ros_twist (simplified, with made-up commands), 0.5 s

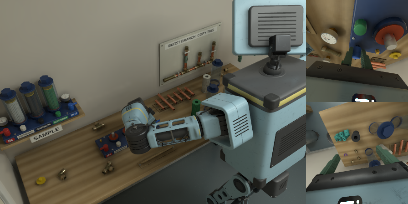R 401 -331 273, 0 1 -100, 0 100 1, 110. L 425 307 58, 1 -48 -88, 100 1 0, 24. Base. Camera -504 877 1190, 64 -39 -67, -54 -84 -2

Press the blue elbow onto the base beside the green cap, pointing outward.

right_twist: {linear: {x: 0.000, y: 0.000, z: 0.000}, angular: {x: 0.00, y: 0.00, z: 0.00}}
right_gripper: {position: 0.110}
left_twist: {linear: {x: -0.001, y: 0.002, z: -0.031}, angular: {x: 0.00, y: 0.00, z: 0.00}}
left_gripper: {position: 0.000}
cmd_vel: {linear: {x: 0.000, y: 0.000}, angular: {z: 0.000}}
